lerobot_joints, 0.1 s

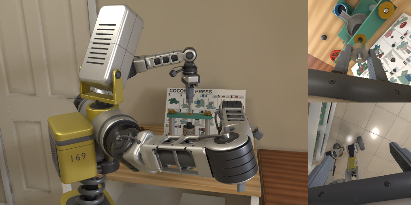R joints 132 69 -122 128 -74 88 -121, 330 -271 214, 0 0 -100, -7 -100 0, 110. L joints 112 39 -99 71 104 -100 16, 528 260 289, 0 1 -100, 27 96 1, 31. Torso joints 461. Base. Camera -223 -931 720, 41 86 -30, 90 -44 -3
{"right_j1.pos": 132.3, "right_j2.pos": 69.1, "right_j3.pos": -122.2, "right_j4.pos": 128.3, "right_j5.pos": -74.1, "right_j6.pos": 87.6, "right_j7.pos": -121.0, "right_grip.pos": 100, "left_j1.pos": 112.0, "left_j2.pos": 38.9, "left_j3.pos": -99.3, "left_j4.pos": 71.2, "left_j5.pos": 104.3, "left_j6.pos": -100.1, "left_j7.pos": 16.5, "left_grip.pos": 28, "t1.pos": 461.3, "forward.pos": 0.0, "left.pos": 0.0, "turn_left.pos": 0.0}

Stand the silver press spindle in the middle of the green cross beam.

{"right_j1.pos": 132.3, "right_j2.pos": 69.3, "right_j3.pos": -122.2, "right_j4.pos": 128.3, "right_j5.pos": -74.1, "right_j6.pos": 87.6, "right_j7.pos": -121.1, "right_grip.pos": 100, "left_j1.pos": 111.3, "left_j2.pos": 39.5, "left_j3.pos": -99.3, "left_j4.pos": 72.1, "left_j5.pos": 103.9, "left_j6.pos": -99.3, "left_j7.pos": 16.7, "left_grip.pos": 20, "t1.pos": 461.5, "forward.pos": 0.0, "left.pos": 0.0, "turn_left.pos": 0.0}
